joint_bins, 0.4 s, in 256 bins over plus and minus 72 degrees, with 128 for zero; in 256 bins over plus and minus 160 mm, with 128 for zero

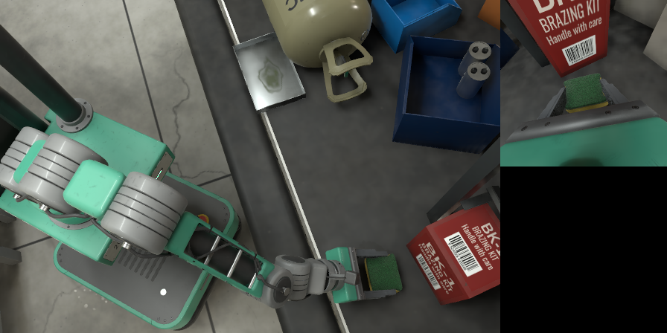R joints -1 53 19 80 -27 -17 -29, 726 161 23, 67 44 -60, 55 -83 0, 74. Torso joints 399. Camera 630 -41 1120, -26 26 -93, 88 45 -12

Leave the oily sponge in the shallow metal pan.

127 122 131 135 128 123 126 167 128
